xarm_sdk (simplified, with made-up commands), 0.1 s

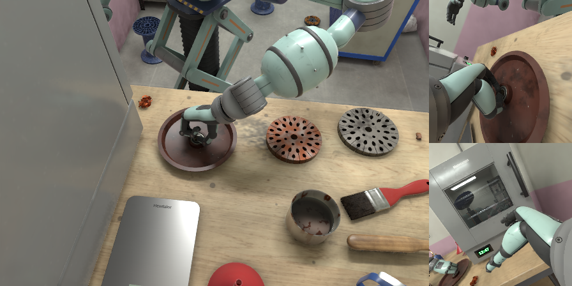R 446 -87 223, 5 93 -36, 96 5 27, 96, tips 15 -12 123, 21 106 124, 4 106 125, -13 107 122. L 416 408 11, 39 3 -92, -15 99 -3, 0, tips 16 -36 104, 19 -56 105, 6 -44 72, -10 -40 64. Camera 685 761 650, -39 -41 -83, -70 72 -2
right.set_servo_cartesian([446.5, -86.8, 223.2, 143.4, -63.3, 126.4])
right.set_gripper_position(850)
right.move_thumb(14.9, -12.0, 123.1)
right.move_index(21.1, 105.6, 124.2)
right.move_middle(3.9, 106.3, 125.3)
right.move_ring(-12.6, 106.7, 121.6)
left.set_servo_cartesian([416.3, 407.8, 11.0, -178.2, 22.9, -170.4])
left.set_gripper_position(0)
left.move_thumb(16.3, -35.9, 104.0)
left.move_index(19.1, -55.9, 104.5)
left.move_middle(6.4, -43.9, 71.7)
left.move_ring(-9.8, -40.3, 63.7)

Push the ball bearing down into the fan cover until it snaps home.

right.set_servo_cartesian([446.7, -85.5, 223.6, 143.4, -63.2, 126.4])
left.set_servo_cartesian([410.7, 408.5, 24.4, -178.4, 22.8, -170.7])
left.set_gripper_position(61)
left.move_thumb(17.3, -30.9, 106.0)
left.move_index(18.1, -62.9, 107.5)
left.move_middle(6.4, -43.9, 73.6)
left.move_ring(-9.8, -40.3, 65.6)
